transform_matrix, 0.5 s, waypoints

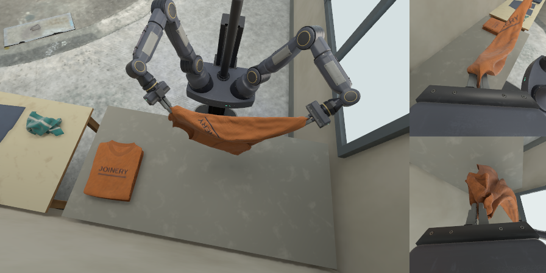R 455 -225 1265, 36 64 -68, -87 49 0, 4. L 436 362 1269, 42 -69 -58, -86 -52 0, 4. Base. Camera 893 -28 2069, -38 -2 -92, -16 99 4
right matrix: -0.333 -0.874 0.355 0.455 -0.596 0.487 0.639 -0.225 -0.731 0.001 -0.682 1.265; gripper: 0.004
left matrix: 0.298 -0.856 0.422 0.436 -0.502 -0.516 -0.694 0.362 0.812 -0.005 -0.584 1.269; gripper: 0.004
base: 0.000 0.000 0.000

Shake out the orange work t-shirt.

right matrix: -0.341 -0.884 0.320 0.433 -0.640 0.468 0.609 -0.229 -0.688 0.003 -0.726 1.205; gripper: 0.002
left matrix: 0.321 -0.872 0.370 0.420 -0.581 -0.490 -0.650 0.372 0.748 -0.006 -0.664 1.207; gripper: 0.000
